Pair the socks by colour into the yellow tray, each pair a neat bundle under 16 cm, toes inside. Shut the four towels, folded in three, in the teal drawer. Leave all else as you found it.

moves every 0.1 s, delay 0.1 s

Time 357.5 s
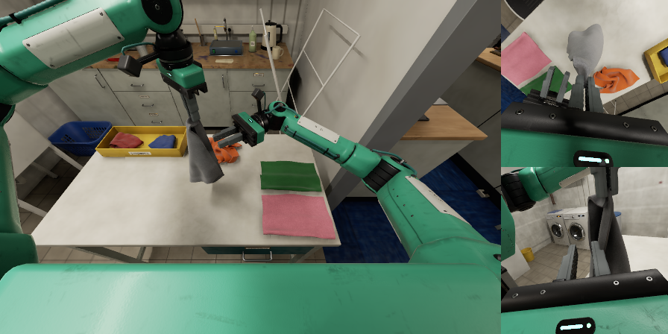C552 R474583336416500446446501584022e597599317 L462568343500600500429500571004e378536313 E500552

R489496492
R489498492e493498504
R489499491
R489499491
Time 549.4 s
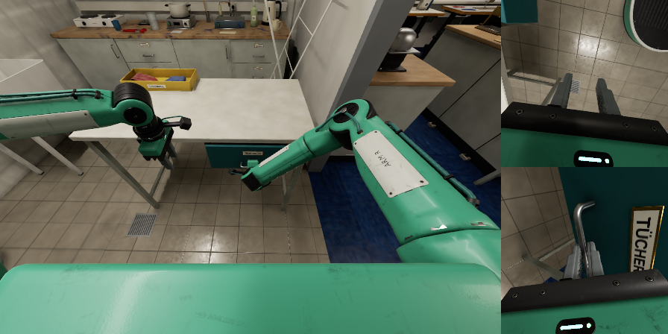C552 R503671382501563577500423563010e566568334 L435607338500600509499509400038e355541290 E500552

R499501506
R499501506
R500500506
R500500506
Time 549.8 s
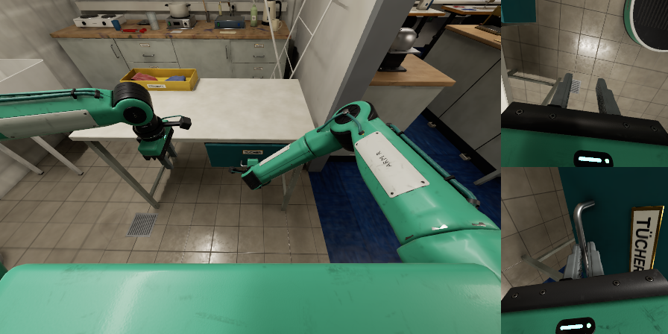C552 R503670384501563577500423563010e566568334 L435607338500600509499509400038e355540290 E500552

R500500506
R499500506
R499500506
R499500505
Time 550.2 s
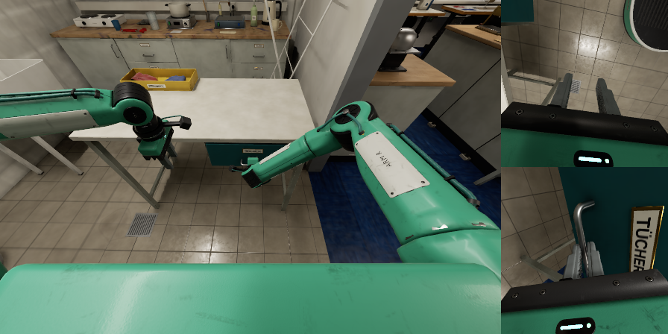C552 R503670386501564577500423564010e566568334 L435607338500600509499509400038e355540290 E500552

R499500505
R500500506
R500500506
R500500506
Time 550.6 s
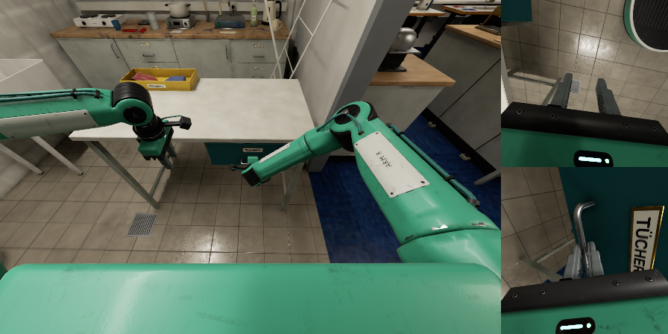C552 R503670388501564577500423564010e566568334 L435607338500600509499509400038e355540290 E500552

R500500506
R500500507
R500500500500500500500
hold
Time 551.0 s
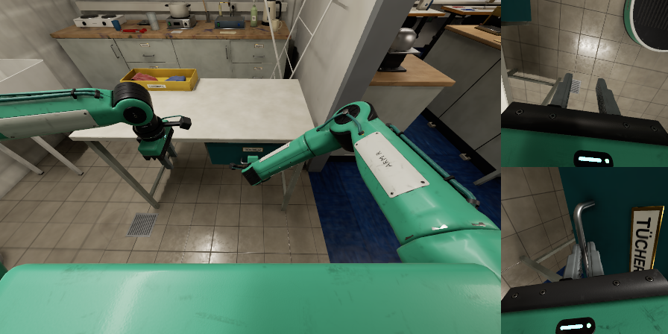C552 R503671388501564577500423564010e566568334 L435607338500600509499509400038e355540290 E500552

hold
hold
hold
hold
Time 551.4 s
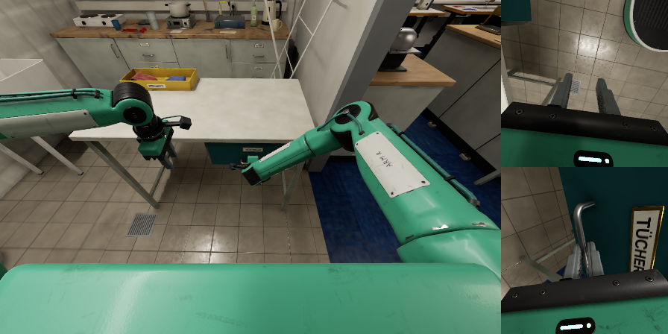C552 R503670388501564577500423564010e567568333 L435607338500600509499509400038e355540289 E500552

R500499499501499500520
hold
R500498498
R500497497
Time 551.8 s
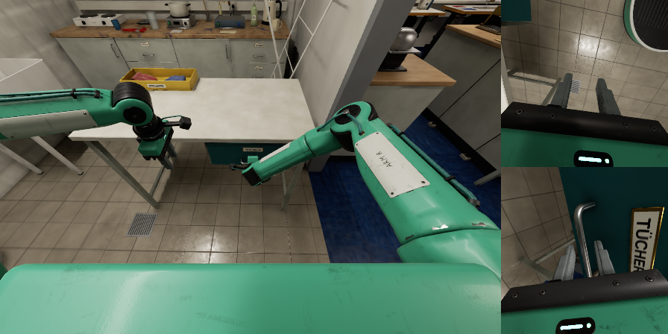C552 R503670387500563577500423563030e567568333 L435607338500600509499509400038e355540289 E500552

R501495494
R501493491
R501491490
R501490488
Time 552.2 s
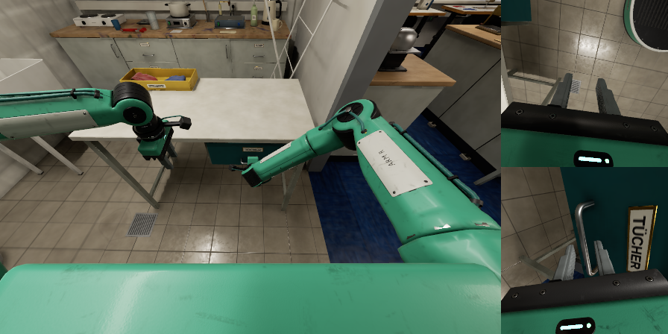C552 R503668384500563577500423563030e568566333 L435607338500600509499509400038e355540289 E500552

R501490488
R500491489
R500494493
hold
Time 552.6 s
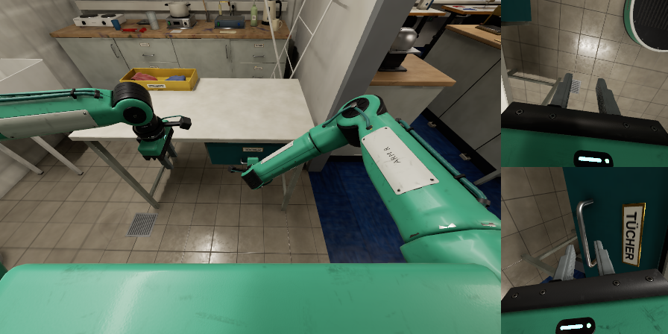C552 R503664380500563577500423563030e569564333 L435607338500600509499509400038e355540289 E500552

hold
R504493494498500500540 L501499499500500500540
R507486487495500500540e509483500 L501499499500500500540
R511479480492501501540e514475500 L501499499500500500540
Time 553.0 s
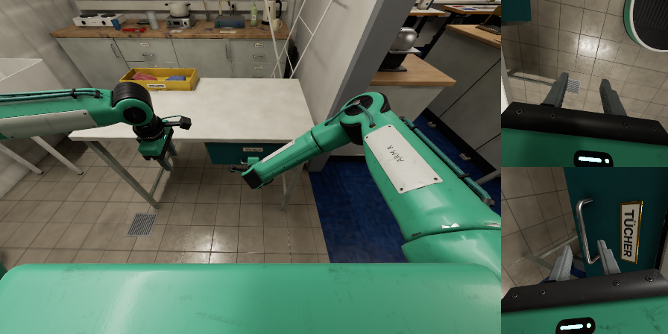C552 R505662377500566575500425566061e571561333 L435607338500600509499509400071e355541289 E500552

R513475475491501501540e517470498 L501499498500500500539
R514473473490500500530e521471496
R514471474489500500500e527476494
R517471474489501500500e533483492
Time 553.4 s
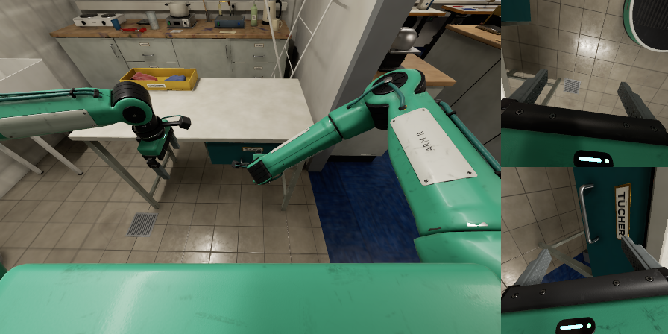C552 R510650366500577564501436577110e582547332 L435607338500600509499509400110e355540289 E500552

R519473475490501500500e533483490
R522475477490500500500e530479488
R525476479490500499500e529475487
R527476480491500500500e531475484
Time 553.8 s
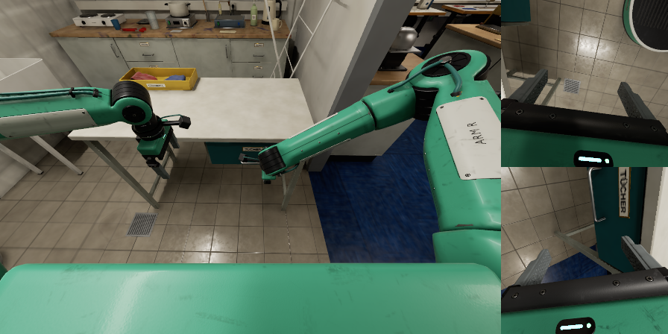C552 R519638356501586552501448586110e595538326 L435606338500600509499509400110e354540289 E500552

R529477480491500500500e531477482
R530477480490500500500
R529477480490500500500e537488477
R530477480491500500500e539499475
